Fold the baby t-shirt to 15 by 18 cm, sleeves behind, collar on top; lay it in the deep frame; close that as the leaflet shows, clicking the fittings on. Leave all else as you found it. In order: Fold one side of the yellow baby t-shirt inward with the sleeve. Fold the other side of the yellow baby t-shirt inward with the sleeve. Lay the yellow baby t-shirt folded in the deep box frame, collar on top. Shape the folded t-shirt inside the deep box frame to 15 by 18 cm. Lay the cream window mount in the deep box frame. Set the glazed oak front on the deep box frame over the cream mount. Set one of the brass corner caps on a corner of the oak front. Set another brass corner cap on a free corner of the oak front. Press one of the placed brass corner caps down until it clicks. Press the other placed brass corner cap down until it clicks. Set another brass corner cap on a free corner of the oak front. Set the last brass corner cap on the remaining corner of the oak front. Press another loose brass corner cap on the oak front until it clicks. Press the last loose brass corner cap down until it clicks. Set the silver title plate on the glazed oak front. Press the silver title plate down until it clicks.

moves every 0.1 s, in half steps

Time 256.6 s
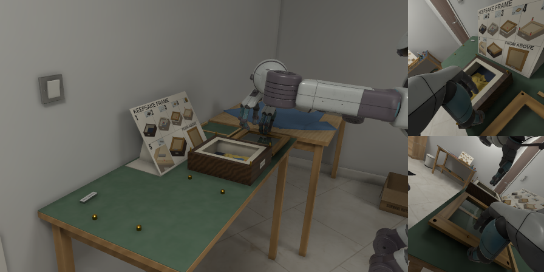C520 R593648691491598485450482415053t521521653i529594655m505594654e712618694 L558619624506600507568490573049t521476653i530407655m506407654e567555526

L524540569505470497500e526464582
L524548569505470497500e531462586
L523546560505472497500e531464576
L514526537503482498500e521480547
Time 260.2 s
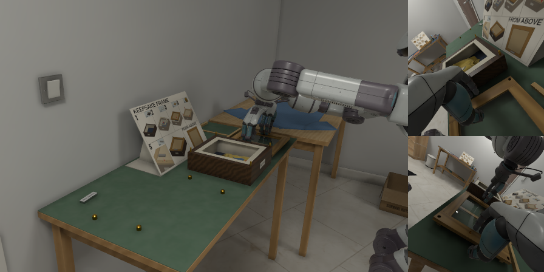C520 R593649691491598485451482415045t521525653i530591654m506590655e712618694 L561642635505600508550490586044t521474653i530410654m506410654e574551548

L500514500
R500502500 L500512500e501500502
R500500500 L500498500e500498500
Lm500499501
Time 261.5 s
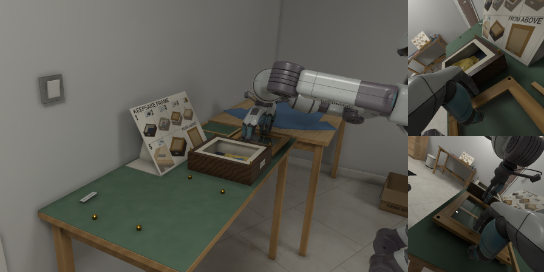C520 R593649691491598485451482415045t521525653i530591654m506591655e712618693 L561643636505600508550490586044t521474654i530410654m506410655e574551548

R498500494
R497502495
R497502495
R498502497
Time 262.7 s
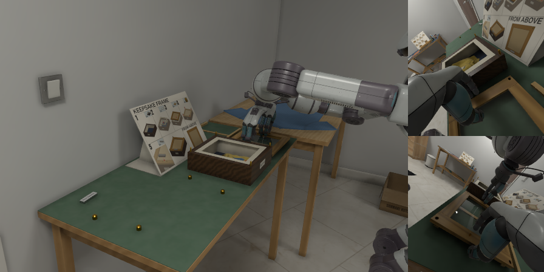C520 R592650689491598484451482415045t521525653i530591654m506590654e711619693 L561643636505600508550490586044t521474654i530410654m506410655e574551548

hold
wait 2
Rt500504500i500498500m500497500
Rt500506500i500497500m500495500
hold
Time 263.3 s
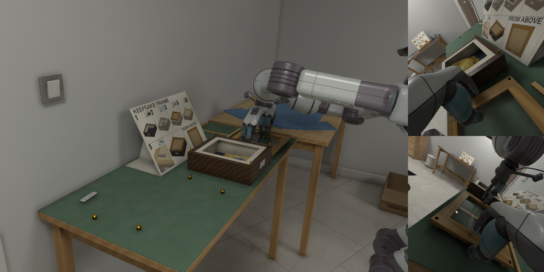C520 R592649689491598485451482415041t521528653i530589654m506589654e711619693 L561643636505600508550490586044t521474654i530410654m506410655e574551548

Rt500499500i500497501m500495500
Rt500499500i500497501m500495500
Ri500496500m500495500
Ri500494500m500495500
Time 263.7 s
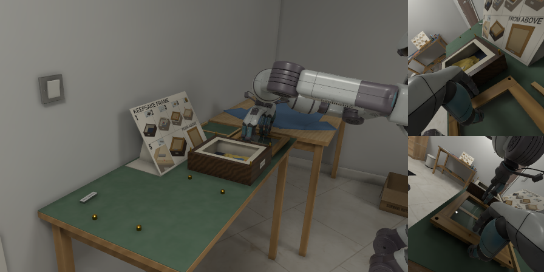C520 R592649689491598484451482415038t521527654i530585655m506584655e711619693 L561643635505600508550490586044t521474654i530410654m506410655e574551548

Ri500494500m500495500
R501504502i500495500m500494500
R501504502i500494500m500494500
Ri500493500m500494500
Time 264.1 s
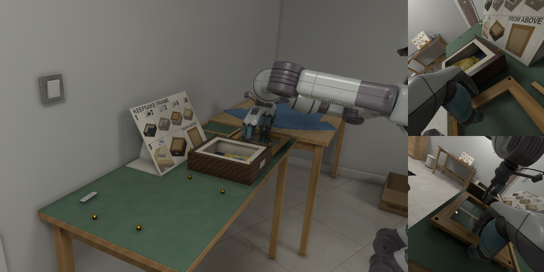C520 R592649689491598484451482415033t521527654i530580655m506581655e711619693 L561643635505600508550490586044t521474654i530410654m506410655e574551548

Ri500499499m500494499
Ri500500499m500493499
Rt500507499i500495499m500498499
Rt501511498i500491498m500497498 Lm500500499
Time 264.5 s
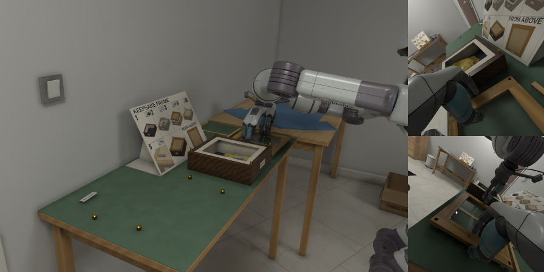C520 R592649689491598484451482415032t521526654i530578655m506578655e711619693 L561643635505600508550490586044t521474654i530410654m506410655e574551548

Rt501515497i500489498m500495498
Ri499489497
hold
Lm500499501
Ri500489497
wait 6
R503506508 L501502504
R505504511 L503504508
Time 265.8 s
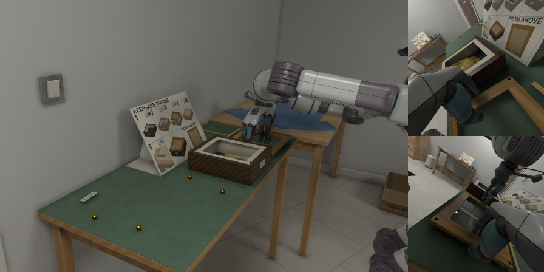C520 R592649689491598484451482415029t521528653i530577655m505578655e711619693 L561643636505600508550490586044t521474654i530410654m506409655e574552548

R508504514 L504504509
R508504514 L504504509
R508504514 L505502507
R506504513 L506502508
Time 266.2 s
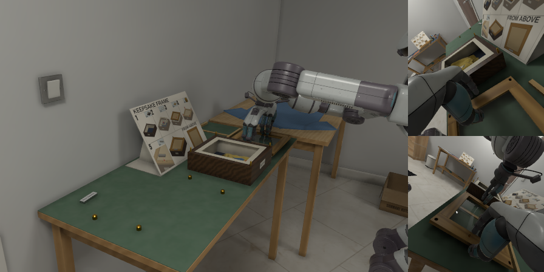C520 R594649692491598484451482415029t521528653i530577655m505578655e712619693 L562644637505600508550490586044t521474654i530410654m506409655e575552550

R506502513 L504502509
R508502514 L504504509
R508502514 L503504508
R506502513 L503504508
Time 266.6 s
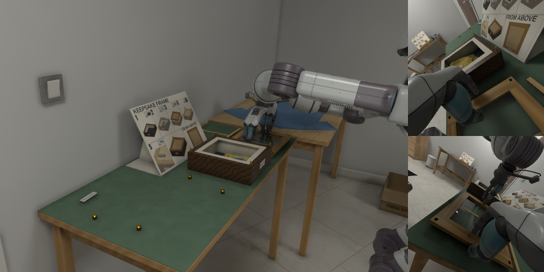C520 R595649694491598484451482415029t521528653i530577655m505578655e713618694 L563644639505600508550490586044t521474654i530410654m506409655e576553551

hold
R501502504
R501502502 L500500500
hold
hold
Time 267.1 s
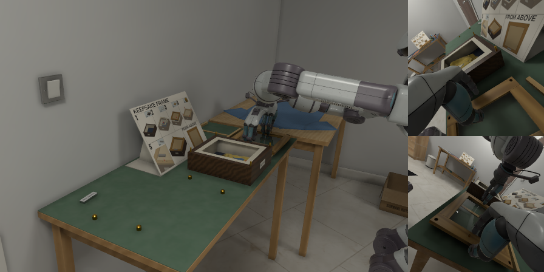C520 R595649695491598484451482415029t521528653i530577655m505578655e713618694 L563644639505600508550490586044t521474654i530410654m506409655e576553552

hold
L500502500
L499506498
L498510497
L497512495
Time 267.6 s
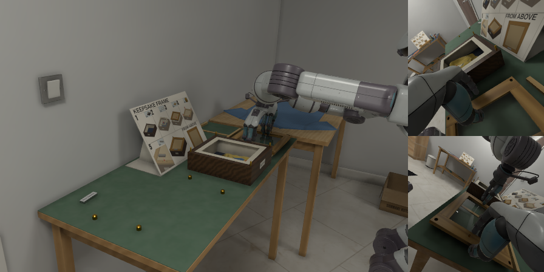C520 R595649695491598484451482415029t521528653i530577655m505578655e713618694 L563645639505600508550490586044t521474654i530410654m506409655e576554551

L498512497
L499514498
L499514498
L500512497
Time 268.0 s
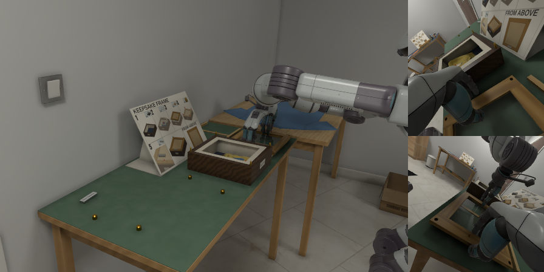C520 R595649695491598484451482415029t521528653i530577655m505578655e713618694 L563648638505600508550490586044t521474654i530410654m506409655e575555551

L500508500
hold
hold
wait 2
L500502500
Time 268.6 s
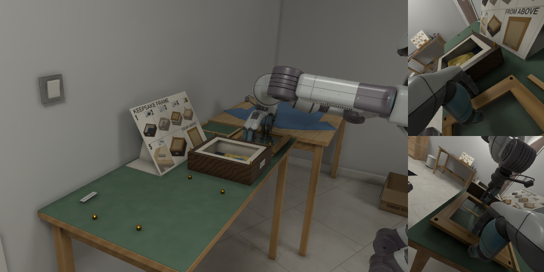C520 R595649695491598484451482415029t521528653i530577655m505578655e713618694 L563649638505600508550490586044t521474654i530410654m506409655e575556551

L500504500
L500506500
L500506500
L500506500
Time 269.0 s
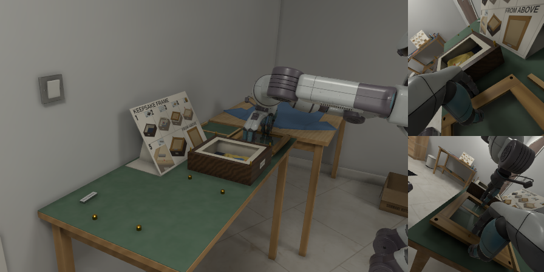C520 R595649695491598484451482415029t521528653i530577655m505578655e713618694 L563650638505600508550490586044t521474654i530410654m506409655e575557551

L500504500
L500504500
R500500500 L500500500
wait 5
L500502500t500496500i500502500m500504500
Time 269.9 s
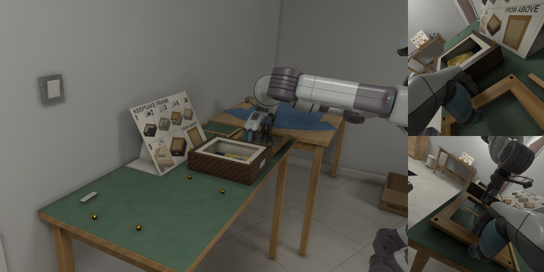C520 R595649695491598484451482415029t521528653i530577655m505578655e713618694 L563650638505600508550490586044t521474654i530410654m506409655e575557551

L500504500t500494500i500504500m500506500
Li500504500
Lt500493499i500504500m500506499
Lt500493499i500505500m500501499
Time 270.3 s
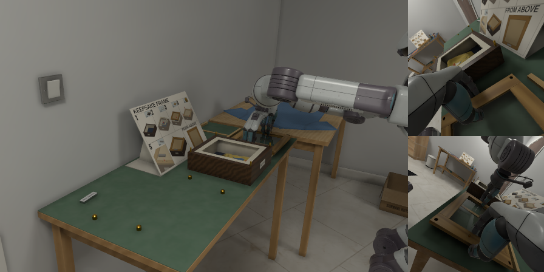C520 R595649695491598484451482415029t521528653i530577655m505578655e713618694 L563650638505599509550490586038t521472654i530414655m506414655e575557551

Li500499500
Li500499500
Lt501495500
hold
Lt500495500
Lt500494500
hold
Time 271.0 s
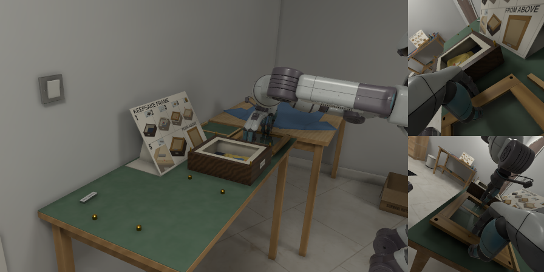C520 R595649695491598484451482415029t521528653i530577655m505578655e713618694 L563650638505599509550490586034t521468654i530413655m506414654e575557551

Lt500493499
Lt500492499
Lt500492499
Lt501495499i500502500
Lt501492498i500505499m500503499
Lt501487496i500508498m500504499
L499504498t502484496i500509498m500505499
hold
L500502500
hold
Lm500505498
L499502498
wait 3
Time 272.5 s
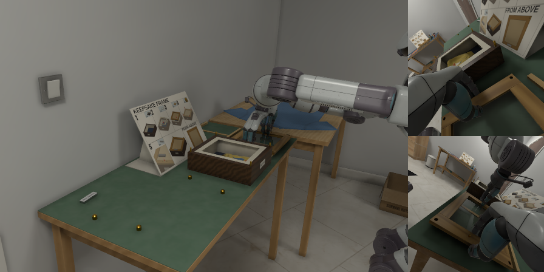C520 R595649695491598484451482415029t521528653i530577655m505578655e713618694 L563650638505599509550490586029t521464654i530415654m506415654e575557551

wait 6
R500496500 L500496500
R500492500 L500492500
R500486500 L498488501
R500484500 L500484500
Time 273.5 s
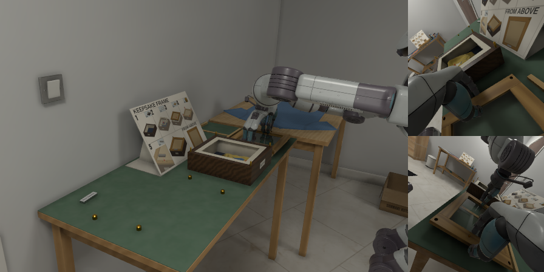C520 R595647695491598484451482415029t521528653i530577655m505577655e713618694 L563649639505600509550490586028t521464654i530415654m506415654e575556551

R500484500 L500484500
R500486500 L500484500
R500486500 L500486500
R500486500 L500486500
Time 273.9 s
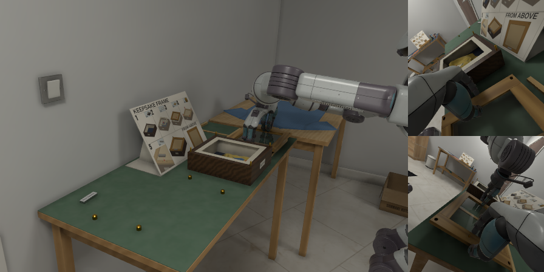C520 R595645695491598484451482415029t521528653i530577655m505577655e713617694 L563646639505600509550490586028t521463654i530415655m506415654e575555550

hold
L502496499
R500498500 Lt501488496i500507498m500504499
R500502500t500507499i500496499m500497499 Li500503499m500502500
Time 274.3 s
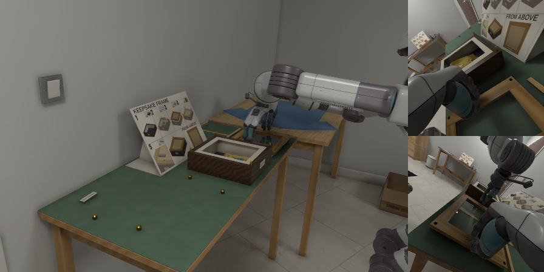C520 R595644695491598485451482415009t522541651i530567652m506574653e712616695 L563645638505600508550490586007t523449650i530423652m506420653e575554550

Rt499493502i500506502m500501501 Lt498510503i500495502m500498502
Rt499496502i500503502m500498501 Lt499509504i500498502m500501502
Rt499499502i500501502m500497501 Lt499507504m500502502
Rt500504501m500496500 Lt500500501i500503500m500505500
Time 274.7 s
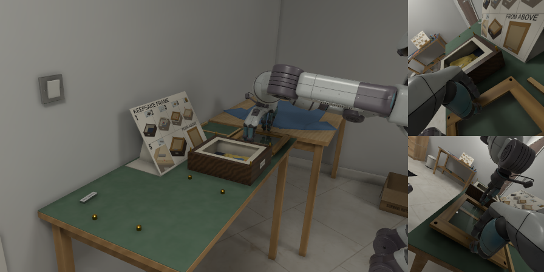C520 R595644695491598485451482415012t521538653i530569655m506571654e712616695 L563645638505600508550490586016t521457653i530421654m506421655e575554550

Rt500505500i500496500m500495500 Lt500496500i500504500m500506500
Rt500506500i500496500m500495500 Lt500495500m500506500
Rt500506500m500495500 Li500504500m500505500
Lt500497500i500504500m500506500
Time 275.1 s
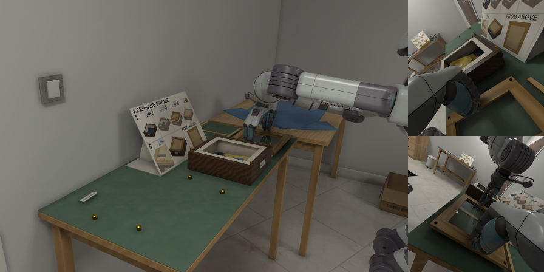C520 R595644695491598485451482415000t521545653i530565655m506565654e712616695 L563645638505600508550490586005t522452653i530425654m506427655e575554550

Rt500505500 Lt500496500i500504500m500506500
Rt500505500i500499500 Li500504500m500506500
Rt500499500i500505500m500506500 Lt500506500i500499500m500496500
R499500498t500494500i500509500m500509500 Lt500511500i500495500m500491500
